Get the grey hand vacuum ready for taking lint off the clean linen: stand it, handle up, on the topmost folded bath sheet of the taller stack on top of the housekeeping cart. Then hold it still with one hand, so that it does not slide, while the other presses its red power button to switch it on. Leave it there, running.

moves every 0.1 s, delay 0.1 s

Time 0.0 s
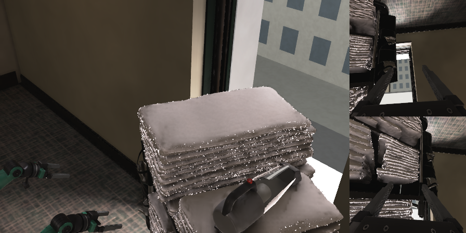C534 R440809523562554557433500574080e358787448 L373809597562554557433500574080e291787522

hold
R500498500 L500497500
R500491500e500491500 L500491500e500491500
R500481500e500482500 L500482500e500482500
R500472500e500474500 L500473500e500474500
R500469500e501473501 L500469500e501473501
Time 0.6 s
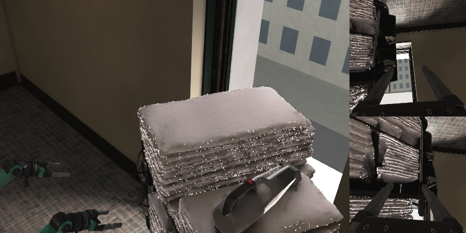C534 R440806523562554557433500574080e358785448 L373806597562554557433500574080e291785522

R500471500e501474501 L500470500e501474501
R500473500e500475500 L500473500e500475500
R500476500e500475500 L500476500e500475500
R500480500e499475499 L500481500e499475499
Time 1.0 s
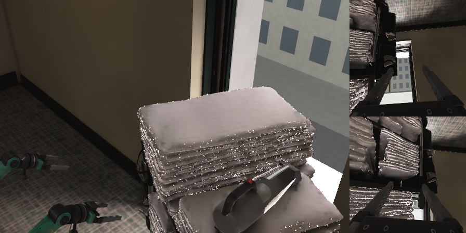C534 R440796523562554557432500574080e358776448 L373796597562554557433500574080e291776522

Re499482499 L500488500e499482499
R500496500 L500496500
hold
hold
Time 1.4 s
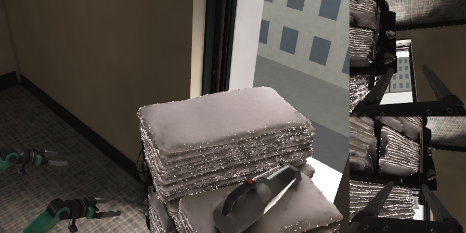C534 R440791523562554557432500574080e358769448 L373791597562554557433500574080e291769522

hold
hold
R503497498498500496500 L504494501505501500500
R507493495497500491500 L508488503510502501500
R511489491494500485500 L513481504516503501500
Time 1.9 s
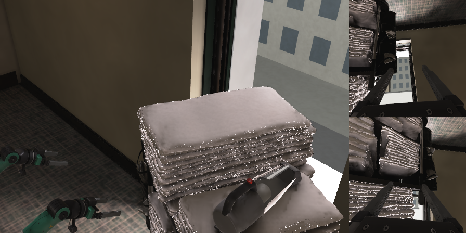C534 R441790523563554557433501574080e358769448 L373791597562553557433499574080e291769522

R514487489493500482500 L516477506520503502500
R516485488492500480500 L517474505523504502500
R516485488492500479500 L518473506524504502500
R516484487492501479500 L518472505523504501500
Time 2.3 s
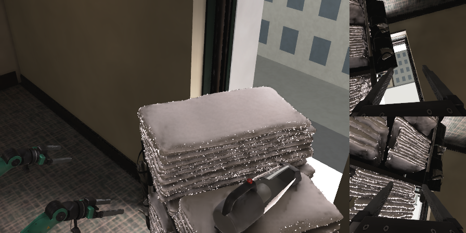C534 R445786520572545553434520573080e356770447 L378783599563541565436481574080e292769521

R515484487492501479500 L518471504523504501500
R515483487492500479500 L517471503523504501500
R513483487491500479500 L517471503523504502500
R513482487491500479500 L517471502523505502500
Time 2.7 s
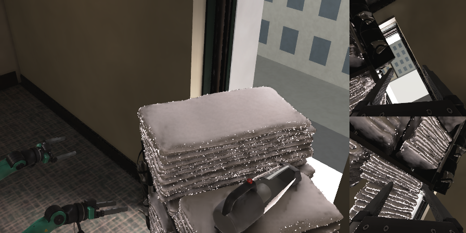C534 R451780515583528548444546569080e354770444 L385772601567520572440457568080e295768521

R513481487491500480500 L517470502523505502500
R513481487492500480500 L516469501523505502500
R512481486491500480500 L515469501523504502500
R511480486491500480500 L515469501523505503500
